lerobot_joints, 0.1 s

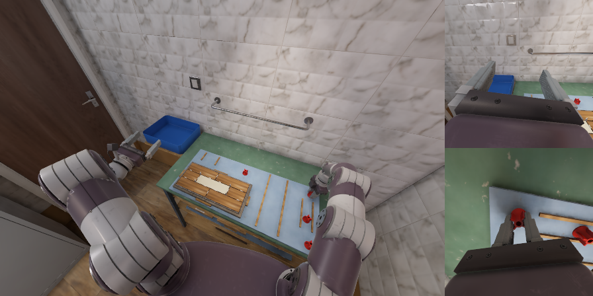R joints 25 68 12 54 0 45 -121, 543 -411 36, 1 -1 -100, -99 -12 -1, 26. L joints 60 -5 61 89 -70 -82 -160, 443 430 400, 98 -16 7, -14 -97 -21, 94. Torso joints 766. Base. Camera 23 16 826, 70 14 -70, 19 -98 0
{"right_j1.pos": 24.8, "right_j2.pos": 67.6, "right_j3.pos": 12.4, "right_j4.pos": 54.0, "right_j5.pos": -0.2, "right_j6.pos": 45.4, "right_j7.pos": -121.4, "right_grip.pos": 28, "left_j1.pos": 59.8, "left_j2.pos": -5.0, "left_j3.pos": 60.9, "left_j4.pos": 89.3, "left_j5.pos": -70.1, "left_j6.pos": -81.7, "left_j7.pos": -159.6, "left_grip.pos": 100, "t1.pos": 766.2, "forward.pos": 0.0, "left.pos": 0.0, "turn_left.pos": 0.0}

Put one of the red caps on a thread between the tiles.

{"right_j1.pos": 24.5, "right_j2.pos": 64.5, "right_j3.pos": 12.6, "right_j4.pos": 55.9, "right_j5.pos": -0.2, "right_j6.pos": 46.5, "right_j7.pos": -122.2, "right_grip.pos": 17, "left_j1.pos": 59.8, "left_j2.pos": -5.0, "left_j3.pos": 60.9, "left_j4.pos": 89.3, "left_j5.pos": -70.1, "left_j6.pos": -81.7, "left_j7.pos": -159.6, "left_grip.pos": 100, "t1.pos": 766.3, "forward.pos": 0.0, "left.pos": 0.3, "turn_left.pos": 0.0}
